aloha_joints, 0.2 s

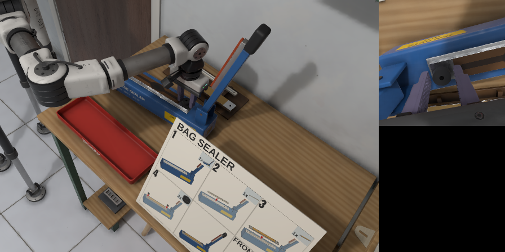R joints 27 95 -88 91 -85 91 -23, 765 175 915, 1 1 -100, -100 5 -1, 34. Torso joints 611. Base. Camera 1092 -437 1725, -26 53 -81, 83 55 9
[0.479, 1.666, -1.545, 1.594, -1.478, 1.587, -0.402, 0.31, 0.611, 0.000, 0.000, 0.000]

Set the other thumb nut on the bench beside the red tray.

[0.478, 1.685, -1.564, 1.595, -1.464, 1.569, 0.149, 0.31, 0.611, 0.000, 0.000, 0.000]
